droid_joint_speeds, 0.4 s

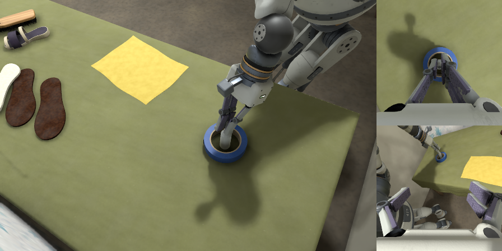R joints 138 68 96 126 136 56 3, 332 -81 299, 8 82 -57, 84 -36 -41, 120. L joints 161 -10 -45 118 -94 36 -76, 428 418 98, 37 15 -92, 39 -92 0, 8. Torso joints 362. Camera 563 736 618, -7 -55 -83, -97 23 -7

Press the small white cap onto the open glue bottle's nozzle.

[0.00, -0.01, 0.00, -0.01, 0.00, 0.00, 0.01, 0.00, -0.04, 0.04, 0.03, -0.01, 0.09, -0.04, -0.09, 1.00, -0.001]
